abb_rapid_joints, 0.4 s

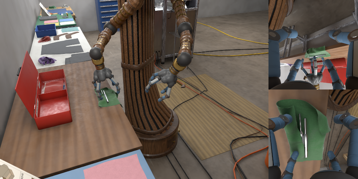R joints 15 -53 61 118 53 -90 -69, -93 -540 891, 10 12 -99, 99 6 11, 150, tips 0 -86 179, 84 0 179, 0 84 179, -85 -1 179. L joints -50 47 -39 46 63 -88 -138, 241 -474 932, -56 -12 -82, 71 -58 -40, 119, tips 0 70 179, 70 0 179, 0 -69 179, -69 0 179. Torso joints 531. Base. Camera 654 -1505 1599, -42 75 -51, 88 47 -3
T_ROB_R: MoveAbsJ [15.0,-53.4,61.1,118.1,52.8,-90.3,-69.5], vmax, fine, tool0;
T_ROB_R: g_MoveTo 150.3;
T_ROB_R: Set_thumb [0.0,-85.9,178.9];
T_ROB_R: Set_index [84.4,0.1,179.1];
T_ROB_R: Set_middle [-0.1,84.0,179.1];
T_ROB_R: Set_ring [-85.4,-0.6,178.7];
T_ROB_L: MoveAbsJ [-49.7,47.2,-39.4,46.1,62.5,-87.5,-138.3], vmax, fine, tool0;
T_ROB_L: g_MoveTo 119.4;
T_ROB_L: Set_thumb [0.0,69.6,178.7];
T_ROB_L: Set_index [69.6,0.1,178.5];
T_ROB_L: Set_middle [0.0,-69.3,178.6];
T_ROB_L: Set_ring [-69.2,0.0,178.6];
Set_torso [531.2];
Set_base [0.0,0.0,0.0];

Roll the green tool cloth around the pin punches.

T_ROB_R: MoveAbsJ [14.9,-54.2,60.2,118.2,54.2,-89.2,-68.5], vmax, fine, tool0;
T_ROB_R: g_MoveTo 147.7;
T_ROB_R: Set_thumb [0.0,-82.5,179.1];
T_ROB_R: Set_index [84.4,0.2,179.1];
T_ROB_R: Set_middle [-0.1,84.4,179.1];
T_ROB_R: Set_ring [-82.4,1.4,178.7];
T_ROB_L: g_MoveTo 119.5;
T_ROB_L: Set_thumb [0.0,69.2,178.8];
T_ROB_L: Set_index [69.2,0.1,178.6];
T_ROB_L: Set_middle [0.0,-69.8,178.6];
T_ROB_L: Set_ring [-68.9,0.0,178.6];
Set_base [0.2,-0.1,0.0];
